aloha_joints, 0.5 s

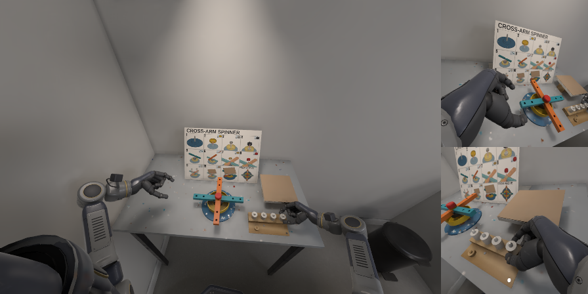R joints 70 23 -56 69 79 -77 -27, 457 -219 38, -20 73 -65, 97 25 -1, 14, tips 15 26 124, 15 67 125, 6 44 74, -10 40 66, -22 39 60. L joints 78 16 -36 100 71 -93 1, 425 282 193, 8 -80 -59, -100 -10 0, 41, tips 15 -8 125, 15 -85 126, 6 -43 74, -10 -41 66, -21 -39 60. Torso joints 660. Base. Camera 116 14 710, 75 12 -65, 16 -99 0
[1.357, 0.281, -0.620, 1.751, 1.236, -1.624, 0.014, 0.42, 0.015, -0.008, 0.125, 0.015, -0.085, 0.126, 0.006, -0.043, 0.074, -0.010, -0.041, 0.066, -0.021, -0.039, 0.060, 1.219, 0.410, -0.974, 1.203, 1.371, -1.340, -0.474, 0.15, 0.015, 0.026, 0.124, 0.015, 0.067, 0.125, 0.006, 0.044, 0.074, -0.010, 0.040, 0.066, -0.022, 0.039, 0.060, 0.660, 0.000, 0.000, 0.000]

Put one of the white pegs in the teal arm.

[1.357, 0.281, -0.620, 1.751, 1.236, -1.624, 0.014, 0.42, 0.015, -0.009, 0.125, 0.015, -0.085, 0.126, 0.006, -0.043, 0.074, -0.010, -0.040, 0.066, -0.021, -0.039, 0.060, 1.217, 0.409, -0.973, 1.201, 1.370, -1.338, -0.477, 0.00, 0.018, 0.059, 0.112, 0.020, 0.035, 0.113, 0.006, 0.044, 0.071, -0.010, 0.040, 0.063, -0.021, 0.039, 0.057, 0.660, 0.000, 0.000, 0.000]
